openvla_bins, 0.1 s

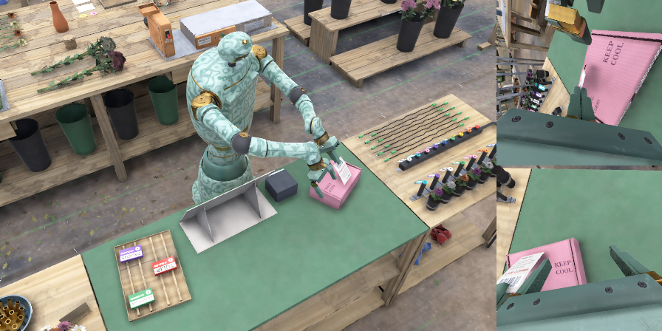R 357 93 1922, 46 74 49, -57 67 -48, 110. L 418 -19 2002, 58 78 24, -58 19 79, 0. Base. Camera 1632, -1 -68 -73

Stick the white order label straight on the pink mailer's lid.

128 128 128 128 128 128 255 126 131 132 128 128 128 0 128 128 128
